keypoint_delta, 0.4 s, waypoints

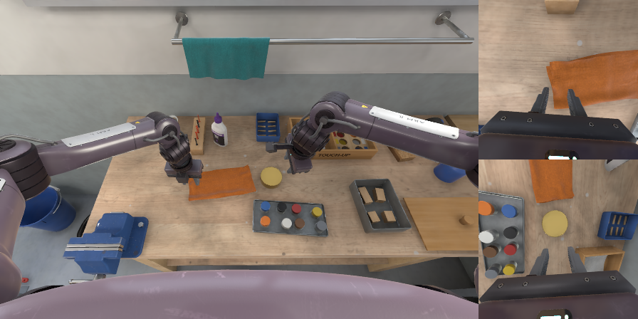R 165 599 382, -4 97 24, -13 -24 96, 38. L -175 691 366, 2 100 4, 100 -2 -7, 37. Base. Head 0 56. Camera 739, 0 83 55, 100 0 0

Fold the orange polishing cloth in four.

R546497469500500503499499502 L499519493503498513504500489 B500500500
